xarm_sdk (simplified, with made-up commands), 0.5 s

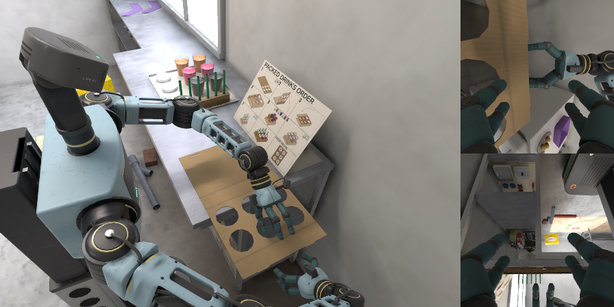R 495 -294 863, -6 75 -66, -100 -8 0, 83, tips 19 -50 131, 19 50 131, -19 50 131, -19 -50 131. L 474 -206 971, 5 -74 -67, 5 -67 74, 84, tips 19 50 131, 19 -50 131, -19 -50 131, -19 50 131. Base. Camera 177 -540 1698, 28 66 -70, 92 -38 1
right.set_servo_cartesian([495.2, -294.2, 862.9, 179.8, 48.9, -85.3])
right.set_gripper_position(633)
right.move_thumb(18.6, -49.7, 130.9)
right.move_index(18.6, 49.7, 131.4)
right.move_middle(-18.6, 49.7, 131.4)
right.move_ring(-18.6, -49.7, 131.4)
left.set_servo_cartesian([473.6, -206.1, 971.0, 132.4, 0.2, 4.2])
left.set_gripper_position(637)
left.move_thumb(18.6, 50.4, 131.3)
left.move_index(18.6, -49.5, 131.0)
left.move_middle(-18.6, -49.5, 131.0)
left.move_ring(-18.6, 49.7, 130.9)
base.move(0.0, 0.0, 0.0)

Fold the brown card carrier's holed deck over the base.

right.set_servo_cartesian([492.9, -270.0, 854.2, 180.1, 49.0, -85.2])
right.set_gripper_position(634)
right.move_thumb(18.6, -49.6, 131.8)
right.move_index(18.6, 50.1, 131.4)
right.move_middle(-18.6, 50.1, 131.4)
right.move_ring(-18.6, -50.0, 131.4)
left.set_servo_cartesian([489.0, -219.4, 947.5, 125.1, 0.1, 4.7])
left.set_gripper_position(641)
left.move_thumb(18.6, 50.4, 130.5)
left.move_index(18.6, -49.7, 130.9)
left.move_middle(-18.6, -49.8, 130.9)
left.move_ring(-18.6, 50.3, 130.8)
